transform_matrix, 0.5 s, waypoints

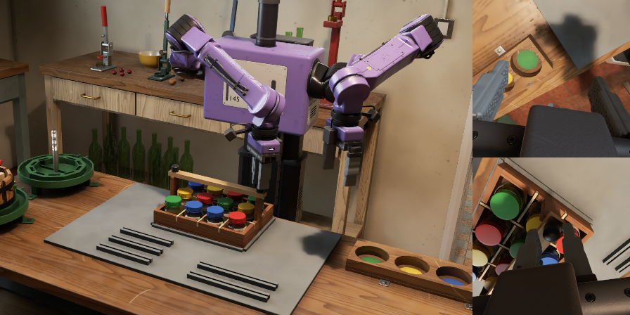R 439 147 162, 0 0 -100, 72 69 0, 27. L 466 350 242, 0 0 -100, -74 -68 0, 94. Base. Camera 1813 606 789, -87 -34 -36, -38 92 6
right matrix: -0.694 0.720 -0.001 0.439 0.720 0.694 0.001 0.147 0.001 0.000 -1.000 0.162; gripper: 0.027
left matrix: 0.677 -0.736 0.003 0.466 -0.736 -0.677 0.000 0.350 0.002 -0.002 -1.000 0.242; gripper: 0.094
base: 0.000 0.000 0.000

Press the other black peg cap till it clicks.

right matrix: -0.693 0.721 0.000 0.439 0.721 0.693 0.002 0.147 0.001 0.002 -1.000 0.149
left matrix: 0.677 -0.736 0.003 0.467 -0.736 -0.677 0.000 0.350 0.002 -0.002 -1.000 0.242
